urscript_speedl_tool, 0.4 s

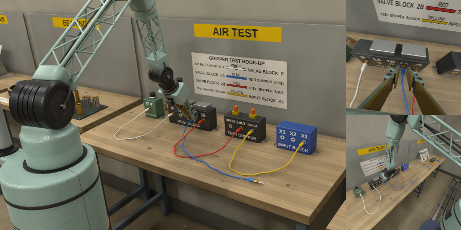R 10 821 1941, 35 82 44, 77 1 -63, 25. Base. Camera 909, -4 38 92, 99 10 0

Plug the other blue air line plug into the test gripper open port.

speedl(in_tool([-0.046, 0.113, -0.132, -0.15, 0.01, 0.22]), a=5)
rq_move(218)
set_base([0.000, 0.000, 0.000])
